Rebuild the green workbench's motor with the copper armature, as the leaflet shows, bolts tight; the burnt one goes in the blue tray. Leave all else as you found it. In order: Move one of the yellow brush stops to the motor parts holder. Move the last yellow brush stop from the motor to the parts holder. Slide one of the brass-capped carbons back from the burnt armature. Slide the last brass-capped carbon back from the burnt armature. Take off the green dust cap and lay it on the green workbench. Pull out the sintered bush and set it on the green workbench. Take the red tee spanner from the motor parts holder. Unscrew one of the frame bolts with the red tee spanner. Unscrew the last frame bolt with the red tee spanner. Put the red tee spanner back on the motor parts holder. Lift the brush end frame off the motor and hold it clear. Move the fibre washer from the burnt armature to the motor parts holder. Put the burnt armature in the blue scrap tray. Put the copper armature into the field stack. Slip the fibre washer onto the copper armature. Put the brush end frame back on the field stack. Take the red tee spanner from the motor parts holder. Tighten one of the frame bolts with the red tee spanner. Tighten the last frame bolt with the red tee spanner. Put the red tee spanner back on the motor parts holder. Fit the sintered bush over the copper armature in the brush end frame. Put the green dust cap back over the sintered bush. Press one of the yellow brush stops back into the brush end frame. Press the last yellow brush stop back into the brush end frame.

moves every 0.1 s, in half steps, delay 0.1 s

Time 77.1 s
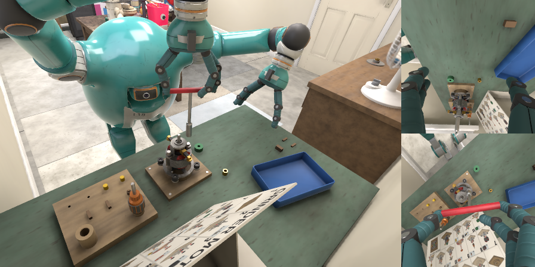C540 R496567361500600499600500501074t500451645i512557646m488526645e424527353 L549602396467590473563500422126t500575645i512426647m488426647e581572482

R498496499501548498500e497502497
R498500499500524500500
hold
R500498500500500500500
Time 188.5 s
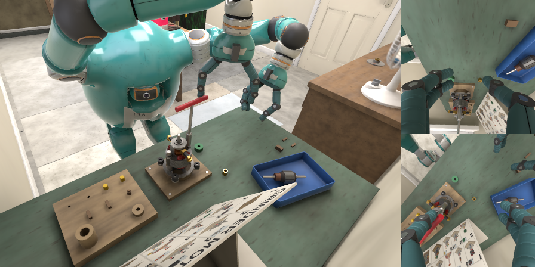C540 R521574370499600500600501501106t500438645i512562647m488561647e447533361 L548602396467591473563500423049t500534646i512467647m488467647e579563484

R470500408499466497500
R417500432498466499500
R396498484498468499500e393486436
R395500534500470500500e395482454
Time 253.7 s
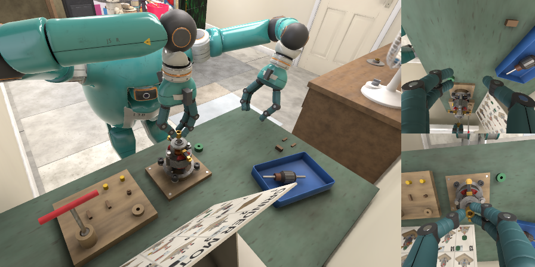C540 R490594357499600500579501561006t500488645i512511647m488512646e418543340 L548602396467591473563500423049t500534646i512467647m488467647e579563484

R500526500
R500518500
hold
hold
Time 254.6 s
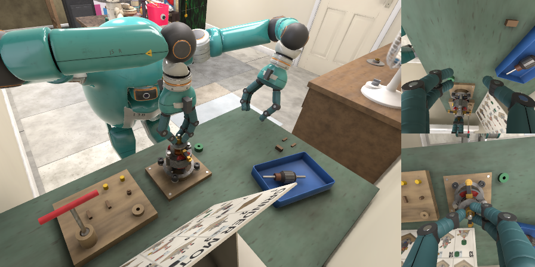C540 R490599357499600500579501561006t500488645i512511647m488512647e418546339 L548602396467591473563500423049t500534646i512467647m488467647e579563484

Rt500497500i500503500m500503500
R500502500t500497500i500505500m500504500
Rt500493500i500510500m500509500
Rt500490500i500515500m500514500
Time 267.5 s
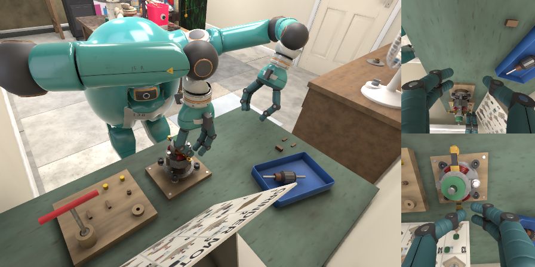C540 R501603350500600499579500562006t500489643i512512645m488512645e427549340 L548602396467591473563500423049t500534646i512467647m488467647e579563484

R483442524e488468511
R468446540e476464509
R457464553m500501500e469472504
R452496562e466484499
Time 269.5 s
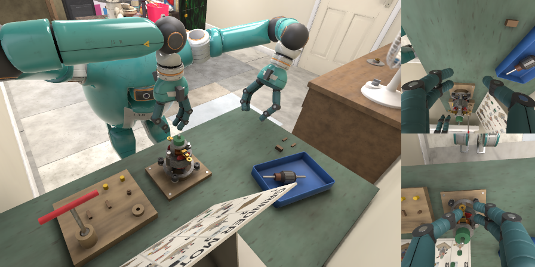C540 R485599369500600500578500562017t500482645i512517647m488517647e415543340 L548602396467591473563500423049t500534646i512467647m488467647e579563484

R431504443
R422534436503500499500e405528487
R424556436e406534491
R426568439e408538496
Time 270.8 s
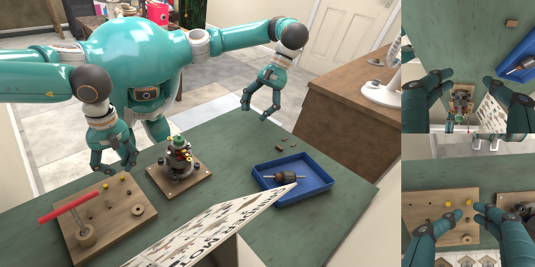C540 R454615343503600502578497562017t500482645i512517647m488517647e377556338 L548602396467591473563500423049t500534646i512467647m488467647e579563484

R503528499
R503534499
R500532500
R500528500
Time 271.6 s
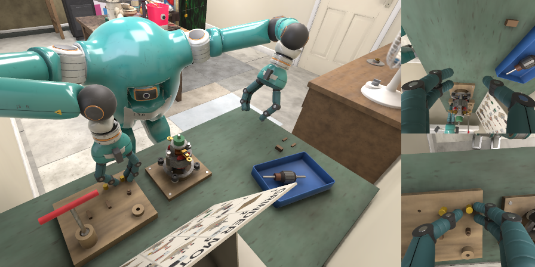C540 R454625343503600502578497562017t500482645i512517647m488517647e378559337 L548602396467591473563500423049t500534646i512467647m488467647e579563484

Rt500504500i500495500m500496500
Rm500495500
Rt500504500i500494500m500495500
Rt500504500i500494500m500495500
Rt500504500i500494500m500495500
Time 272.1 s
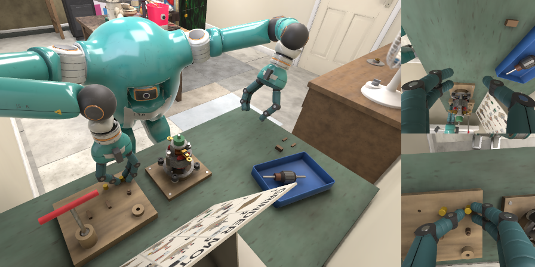C540 R454625343503600502578497562009t500486645i512512647m488512647e378559337 L548602396467591473563500423049t500534646i512467647m488467647e579563484

Rt500499500i500499499m500495500
Rt500499500i500500499m500495500
Rt500502499i500496498m500499499
Rt500508497i500493498m500497498
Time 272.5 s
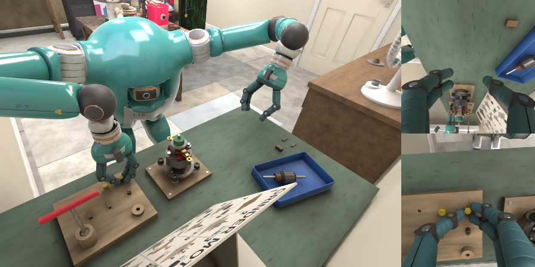C540 R454625343503600502578497562006t500486646i512511647m488507647e378559337 L548602396467591473563500423049t500534646i512467647m488467647e579563484

Rt500511496i500490497m500495497
Rt500511495i500489496m500494497
Rt500509496
Rt500508497i500487495
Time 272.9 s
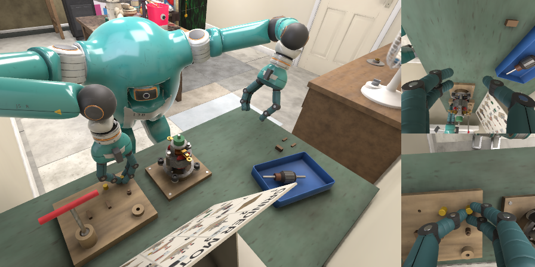C540 R454625343503600502578497562000t500490644i512511647m488502644e378559337 L548602396467591473563500423049t500534646i512467647m488467647e579563484

Rt500507497
Rm500499500
R500496500
R500482500
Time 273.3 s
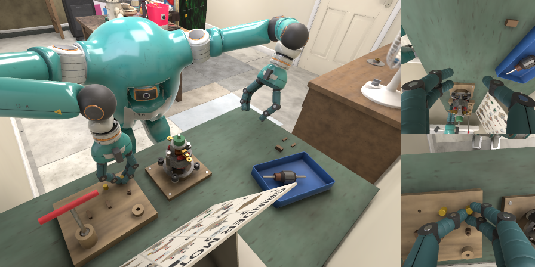C540 R454625343503600502578497562000t500490644i512511648m488502644e378559337 L548602396467591473563500423049t500534646i512467647m488467647e579563484

R504464499
R517454499e516478501
R534454501
R557450500502502501500
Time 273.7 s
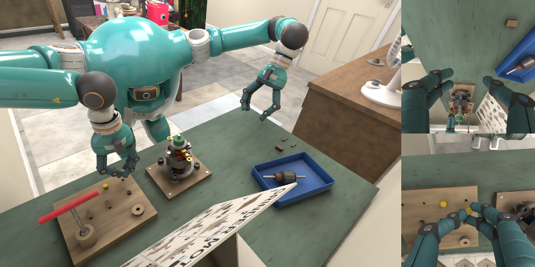C540 R457617343503600502578497562000t500490644i512511648m488502644e379557337 L547602396467591473563500423049t500534646i512467647m488467647e579563484

R578444499
R589440499
R593438500e596470503
R593442500
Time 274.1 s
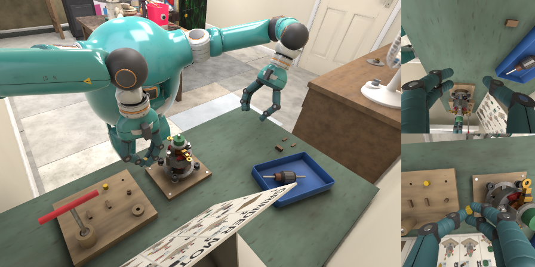C540 R474605343503600503579496562000t500490644i512511648m488502644e395552335 L548602396467591473563500423049t500534646i512467647m488467647e579563484

R593448500
R589472498500498500500
R583498498
R561518500
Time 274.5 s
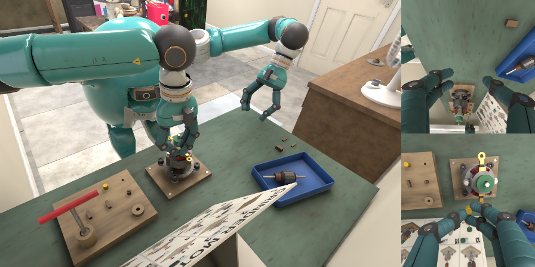C540 R492596343502600503578496562000t500490644i512511648m488502644e416548338 L548602396467591473563500423049t500534646i512467647m488467647e579563484

R536528500
R515520499e514502503
R504508499
hold
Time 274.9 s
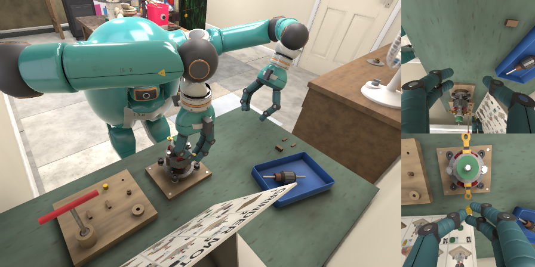C540 R501600343502600503578497562000t500490644i512511648m488502644e425550339 L548602396467591473563500423049t500534646i512467647m488467647e579563484

R500500500
R497500501502502501500
R490502509509502503500
R484508516516502508500i500486494
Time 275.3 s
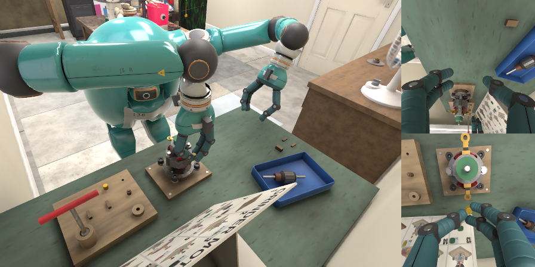C540 R501600344502600504579496562000t500490644i512511648m488502644e425550339 L548602396467591473563500423049t500534646i512467647m488467647e579563484

R487512514513502506500
R495514509506500502500
R499512502502500501500
R500510500
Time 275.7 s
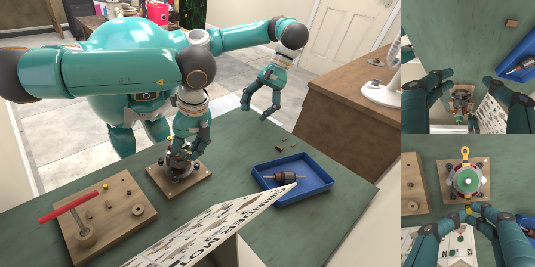C540 R499603346499599512579494561000t500490644i512511648m488502644e425552338 L548602396467591473563500423049t500534646i512467647m488467647e579563484

hold
hold
hold
Rt500503499i500493497
Rt500499500i500499500m500499500
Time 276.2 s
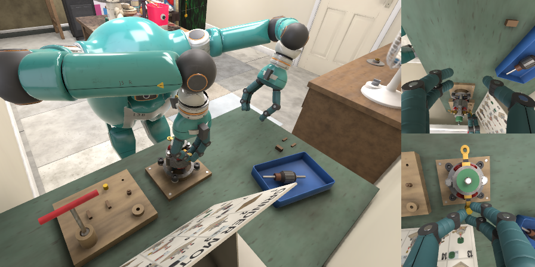C540 R499604346498599512579494561000t500490644i512511648m488502644e425552338 L548602396467591473563500423049t500534646i512467647m488467647e579563484

Rt500498500i500502500m500502500
Rt500498500i500503500m500504500
Rt500497499i500504499m500505500
Rt500494500i500506499m500510501
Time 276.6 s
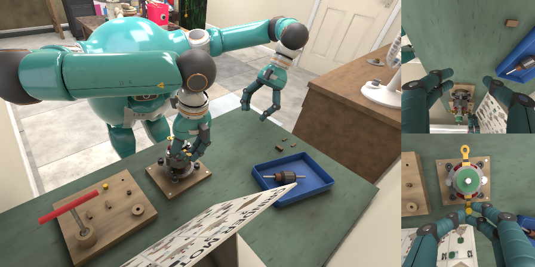C540 R499604346498599512579494561003t500488645i512513648m488503644e425552338 L548602396467591473563500423049t500534646i512467647m488467647e579563484

Ri500504499m500510502
Rt500497501m500509502
Rt500499501m500506502
Rt500499501i500499500m500504501
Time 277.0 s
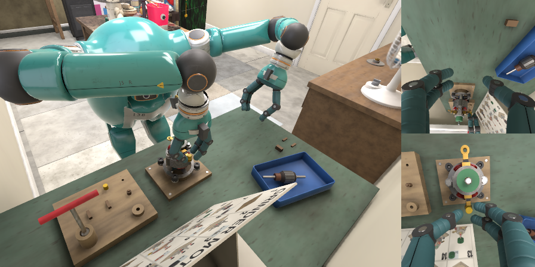C540 R499604346498599512579494561015t500483645i512518647m488513645e425552338 L548602396467591473563500423049t500534646i512467647m488467647e579563484

hold
hold
R500492500
R500478500
R503474503498500499500
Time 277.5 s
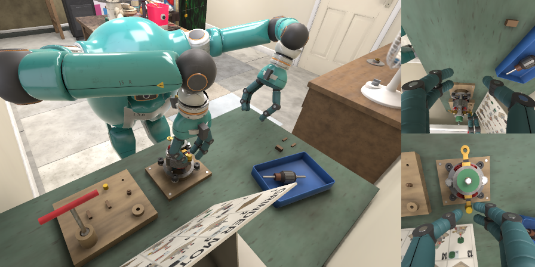C540 R499603346498599512579494561017t500482646i512517647m488516646e425552338 L548602396467591473563500423049t500534646i512467647m488467647e579563484

R507480511492500499500
R511490518486500497500
R514498522484500499500
R511502516487500500500
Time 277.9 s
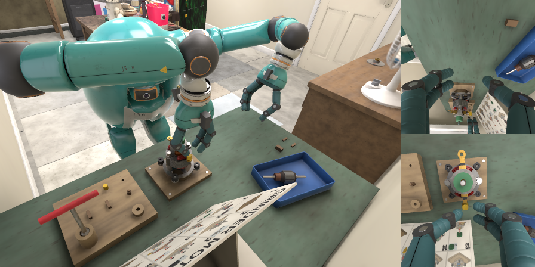C540 R500599348499600506579497561017t500482646i512517647m488516646e426549340 L548602396467591473563500423049t500534646i512467647m488467647e579563484

R506502508
R501500503498500499500
R500500500
hold
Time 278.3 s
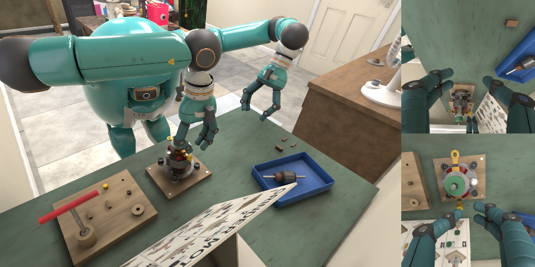C540 R502599350500600500579500561017t500482646i512517647m488516646e428548341 L548602396467591473563500423049t500534646i512467647m488467647e579563484

R500502500
R500508500
R500510500
R501510498e497496501
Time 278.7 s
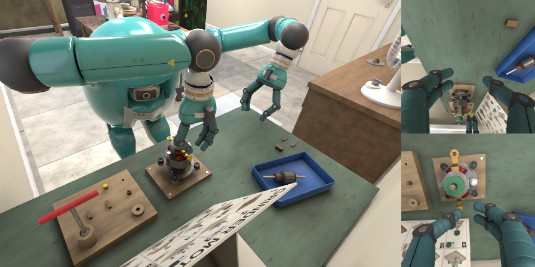C540 R502600350500600500579500561017t500482646i512517647m488516646e428548341 L548602396467591473563500423049t500534646i512467647m488467647e579563484

R500510500e498500499
R500508500e499504497
R500510500e499506497
R500514500e499506497
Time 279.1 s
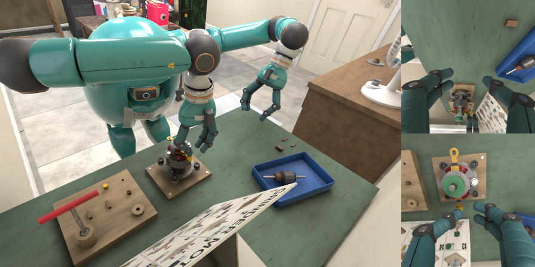C540 R502602350500600500579500561017t500482645i512517647m488516646e428548340 L548602396467591473563500423049t500534646i512467647m488467647e579563484

R500516500e499506497
R502518501
R502518501
R502516501503498499500
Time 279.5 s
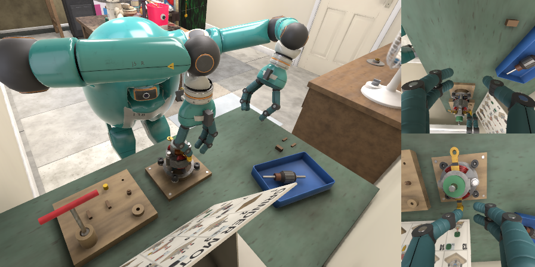C540 R502602350500600499579501561017t500482645i512517647m488516646e428548341 L547602396467591473563500423049t500534646i512467647m488467647e579563484

R502512501
R502506501t500499502
R502494501
R502482501
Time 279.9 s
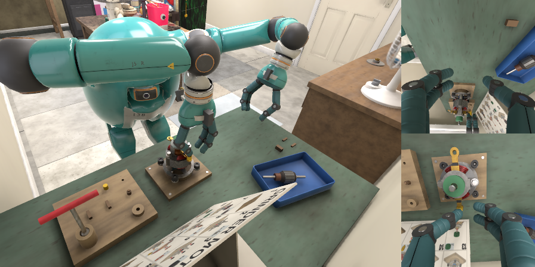C540 R502602350500600500579500561017t500482645i512517647m488516646e428548340 L548602396467591473563500423049t500534646i512467647m488467647e579563484

R500478500
Rt500500499
hold
hold
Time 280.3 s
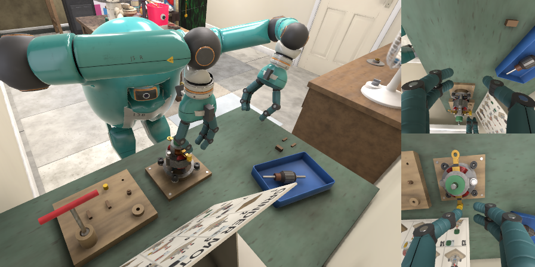C540 R502599350500600500579500561018t500482646i512517647m488516646e427547341 L548602396467591473563500423049t500534646i512467647m488467647e579563484

hold
R486488497500524500500
R468476494500550500500e470476501
R452470492500572500500e453468501
R440474490499590502500e443472500
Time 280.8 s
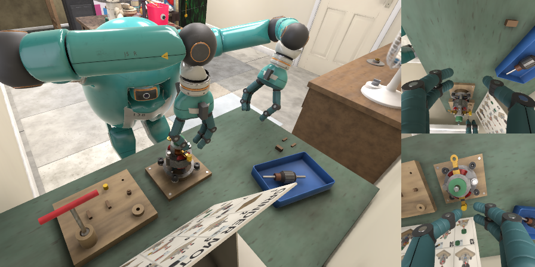C540 R499596349500600500589500546018t500481645i512517647m488516646e424545341 L548602396467591473563500423049t500534646i512467647m488467647e579563484

R435488486499602502500e437480498
R435506486500606500500e435484499
R434522488500606500500e433492498
R434532488500604500500e436500497
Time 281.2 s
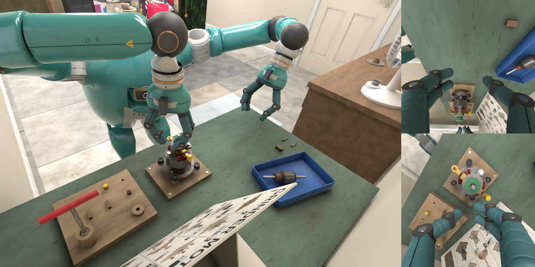C540 R485593347500600499597500474018t500481645i512517647m488516646e410540341 L548602396467591473563500423049t500534646i512467647m488467647e579563484

R435534486500606500500e435502499
R433536486500606500500e436502502
R432536488500606500500e437504504
R434536488498606499500e439506507
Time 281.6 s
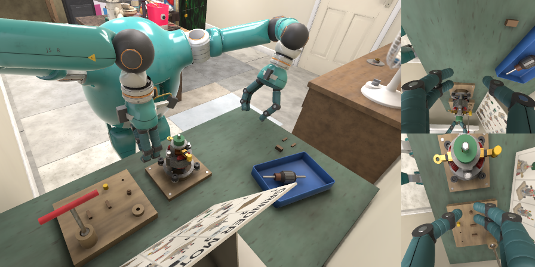C540 R470601344499600499548499413018t500481645i512517647m488516646e396540341 L548602396467591473563500423049t500534646i512467647m488467647e579563484

R435536486498606499500e438522502
R435536486498604499500e441530501
R435536486498602499500e439524507
R438532490498596499500
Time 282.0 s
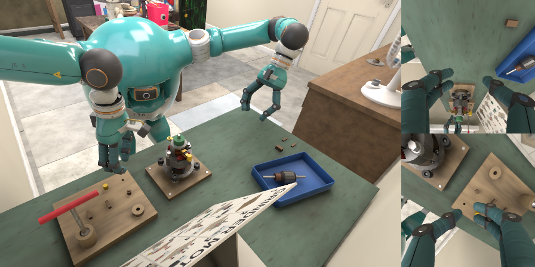C540 R456609341498600498471498404018t500481645i512517647m488516646e382544341 L548602396467591473563500423049t500534646i512467647m488467647e579563484

R452526492498576499500
R468518494500554500500
R484508497500528500500
R496502499
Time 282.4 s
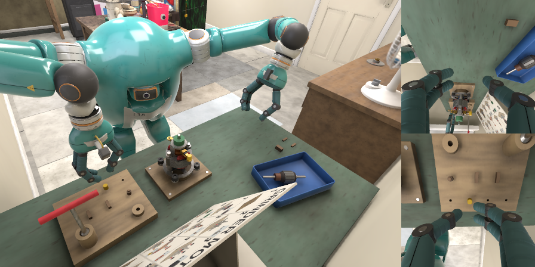C540 R445615339498600498423497436018t500481645i512517647m488516646e372548343 L548602396467591473563500423049t500534646i512467647m488467647e579563484

R500500500
hold
R500502500
R502516501
R503530499
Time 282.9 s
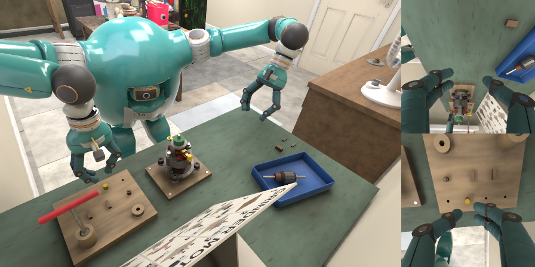C540 R444615339498600498421497439018t500481645i512517647m488516646e371548344 L548602396467591473563500423049t500534646i512467647m488467647e579563484

R503534499
R502532501
R500530500
R500526500
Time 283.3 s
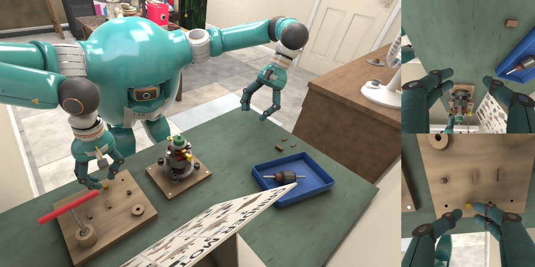C540 R445622339497600498421497439018t500481645i512517647m488516646e372550342 L548602396467591473563500423049t500534646i512467647m488467647e579563484

R500514500
hold
hold
Rt500504500i500496500m500497500
Rt500505500i500495500m500496500
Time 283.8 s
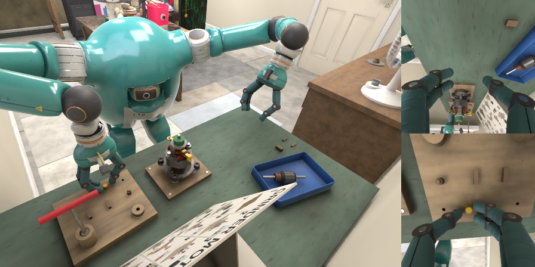C540 R445625339498600498421497439018t500482645i512517647m488516646e373551342 L548602396467591473563500423049t500534646i512467647m488467647e579563484

Rt500505500i500495500
Rt500505500i500495500m500496500
Rt500505500i500495500m500496500
Rt500505500i500497500m500496500
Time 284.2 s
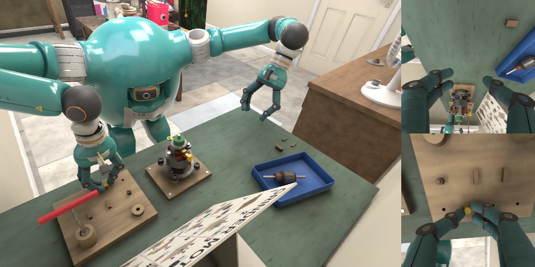C540 R445625339498600498421497439008t500487645i512512647m488513646e373551342 L548602396467591473563500423049t500534646i512467647m488467647e579563484

Rt500499499i500499499m500496500
Rt500499499m500496500
Ri500499499m500496500
Rt500501500i500498499m500501500
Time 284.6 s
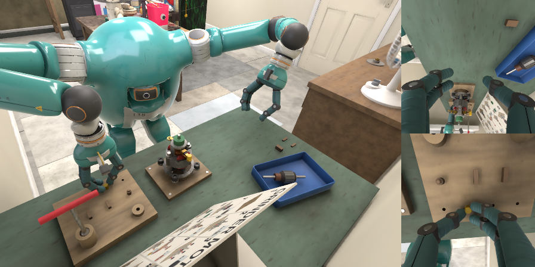C540 R445625339498600498421497439006t500487645i512512647m488508646e373551342 L548602396467591473563500423049t500534646i512467647m488467647e579563484

Rt500505499i500496499m500498499
Rt500509497i500493498m500496498
Rt500511495i500491496m500493497
Rt500509496i500490496
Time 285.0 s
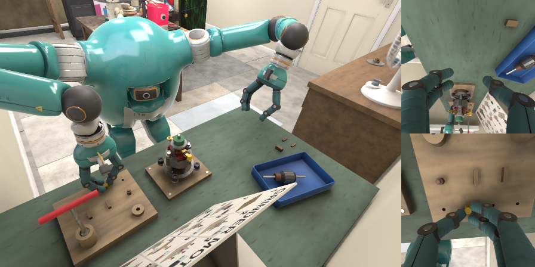C540 R445625339498600498421497439002t500489645i512512647m488506646e373551342 L548602396467591473563500423049t500534646i512467647m488467647e579563484

Ri500488495
hold
hold
R500478500e500486506
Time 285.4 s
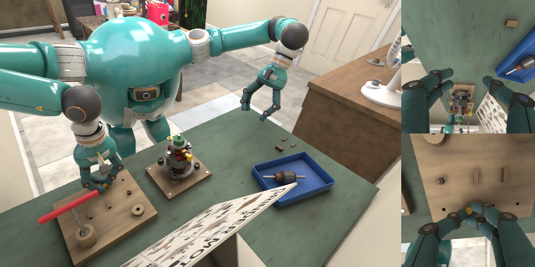C540 R445625339498600498421497439000t500491644i512512647m488502644e373551342 L548602396467591473563500423049t500534646i512467647m488467647e579563484

R501456503
R511450510
R523454520
R544456538
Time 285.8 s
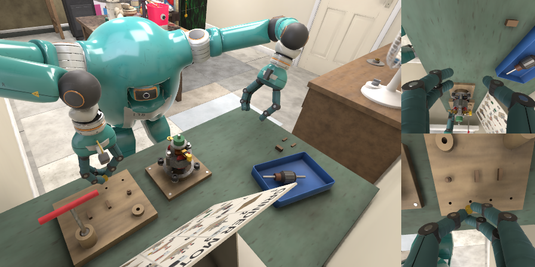C540 R446617341498600498421497439000t500491644i512512647m488502644e373548343 L547602396467591473563500423049t500534646i512467647m488467647e579563484

R562460555
R573460565
R576458568e585454505
R576456568e583454511
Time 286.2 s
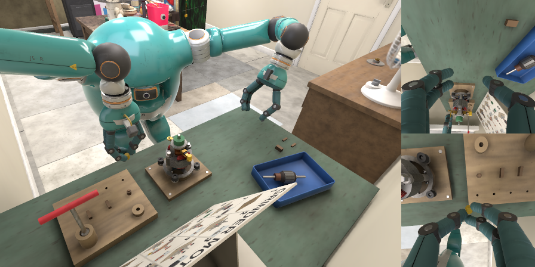C540 R460607353497600497421496439000t500491644i512512647m488502644e386541342 L548602396467591473563500423049t500534646i512467647m488467647e579563484

R576456568501500498500e583460516
R568464561e574466519
R557474551
R540496537
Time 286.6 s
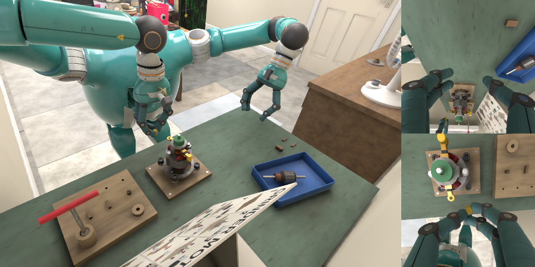C540 R476599367498600497421496439000t500491644i512512647m488502644e404532345 L548602396467591473563500423049t500534646i512467647m488467647e579563484

R526514522
R512514508
hold
hold
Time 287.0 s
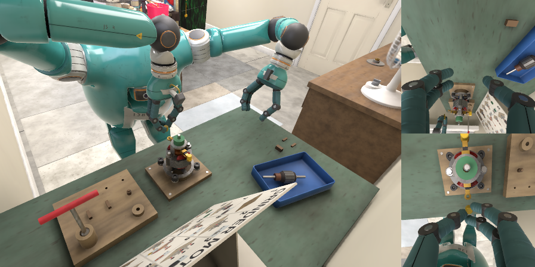C540 R481600371498600497421497439000t500491644i512512647m488502644e412531347 L548602396467591473563500423049t500534646i512467647m488467647e579563484

hold
R510506491494500498500
R517510480488500498500
R514512484490500499500
